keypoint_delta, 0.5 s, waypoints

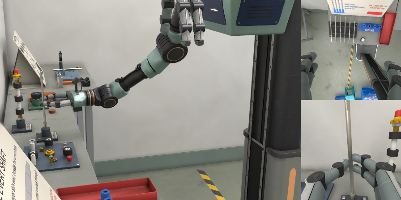R -379 448 1509, -93 0 -37, -37 0 93, 2, tips 0 -10 145, 12 9 147, -12 9 147. L 49 97 775, 0 100 0, -27 0 96, 126, tips 0 75 145, 12 -74 147, -12 -74 147. Base. Camera 1436, 0 28 96, 100 0 0

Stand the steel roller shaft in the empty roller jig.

R501517500501500496498500504t500498500i500502500m500502500 L500500500500500499500500499 B500500500
